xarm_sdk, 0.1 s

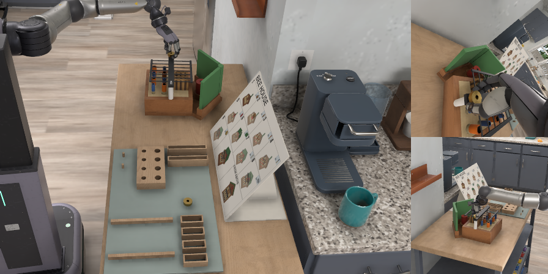R 268 -630 977, 1 1 -100, -81 -59 -1, 25, tips 14 20 105, 21 58 106, 5 58 106, -8 35 49. Base. Camera -1289 -402 1897, 74 -19 -65, -19 -98 6
arm.set_servo_cartesian([267.8, -630.5, 977.1, -179.4, 0.3, -53.8])
arm.set_gripper_position(264)
arm.move_thumb(13.9, 20.3, 104.8)
arm.move_index(20.8, 57.5, 105.9)
arm.move_middle(5.5, 58.4, 105.5)
arm.move_ring(-8.2, 35.0, 48.5)
base.move(0.0, 0.0, 0.0)

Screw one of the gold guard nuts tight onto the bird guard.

arm.set_servo_cartesian([267.0, -630.9, 978.3, -179.7, 0.0, -22.3])
arm.set_gripper_position(366)
arm.move_thumb(12.9, 15.3, 104.8)
arm.move_index(20.8, 65.5, 105.9)
arm.move_middle(5.5, 64.4, 105.5)
arm.move_ring(-8.2, 34.0, 51.5)
